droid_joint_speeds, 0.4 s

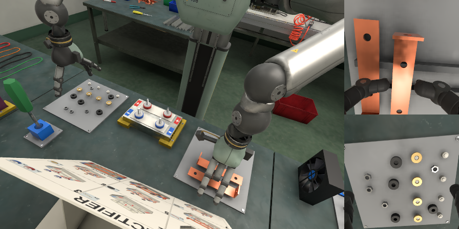R joints 108 46 -122 95 -70 11 -43, 554 -315 88, 0 0 -100, -100 -1 0, 126, tips 0 -76 145, 23 103 129, 0 74 146, -23 102 129. L joints 99 36 -121 85 -65 9 140, 583 265 31, 0 0 -100, -100 -1 0, 30, tips 0 25 129, 23 -102 129, 0 -22 131, -23 -103 129. Torso joints 726. Base. Camera 903 200 517, -66 -23 -72, -44 89 12

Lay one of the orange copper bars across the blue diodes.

[0.00, 0.00, 0.00, 0.00, 0.00, 0.00, 0.00, 0.00, 0.000, 0.000, 0.000, 0.000, 0.000, 0.000, 0.000, 0.000, 0.000, 0.000, 0.000, 0.000, -0.05, -0.02, 0.00, -0.03, 0.03, -0.02, -0.01, 0.76, 0.000, 0.000, 0.000, 0.000, 0.000, 0.000, 0.000, 0.000, 0.000, 0.000, 0.000, 0.000, 0.000, 0.000, 0.000, 0.000]
